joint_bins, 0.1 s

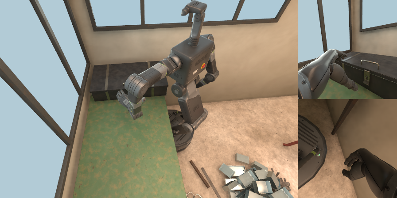R joints -27 9 -2 59 -2 -11 10, 67 -297 493, -27 -8 -96, 96 -4 -27, 16, tips 15 31 125, 21 62 126, 4 62 125, -13 62 122, -27 65 110. L joints 29 112 -112 116 70 72 33, 193 448 1012, 62 -50 -60, -78 -31 -55, 96, tips 15 13 123, 21 -106 124, 4 -106 126, -12 -107 122, -28 -103 103. Torso joints 393. Base. Camera -495 885 1933, 46 -45 -77, -70 -71 0

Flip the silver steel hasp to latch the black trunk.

done
